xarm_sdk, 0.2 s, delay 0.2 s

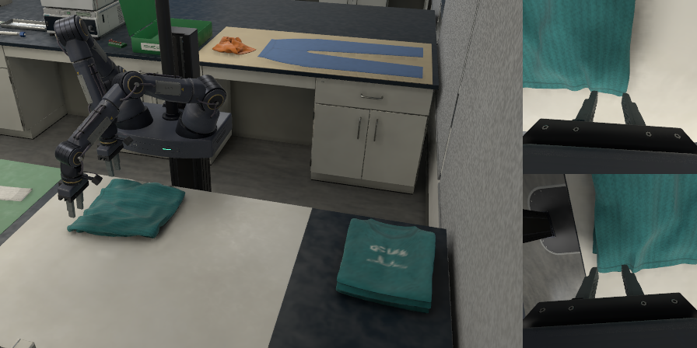R 323 -97 76, -1 1 -100, 100 0 -1, 38. L 589 -96 76, 0 -11 -99, 100 0 0, 40. Base. Camera 1819 888 1128, -82 -22 -53, -26 96 0
right.set_servo_cartesian([323.2, -97.3, 76.3, -179.7, -0.3, 90.1])
right.set_gripper_position(297)
left.set_servo_cartesian([589.0, -96.0, 75.9, -180.0, 6.1, 90.3])
left.set_gripper_position(308)
base.move(0.0, 0.0, 0.0)

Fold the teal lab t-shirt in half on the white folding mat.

right.set_servo_cartesian([323.8, -105.9, 55.0, -179.8, -0.2, 90.0])
left.set_servo_cartesian([590.5, -105.2, 54.2, -179.9, 2.3, 90.2])
